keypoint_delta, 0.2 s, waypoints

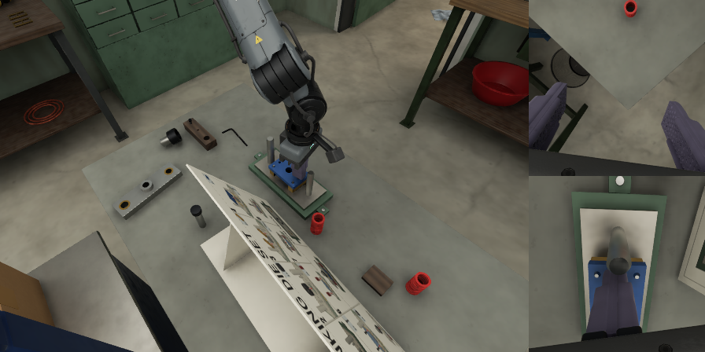R 56 552 431, 0 100 0, -60 0 -80, 0. L 402 319 161, -14 99 -8, 27 11 96, 94. Base. Camera 627, -4 79 61, 100 5 0

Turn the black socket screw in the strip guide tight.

R500510500502500498498500502 L500500500 B500499500
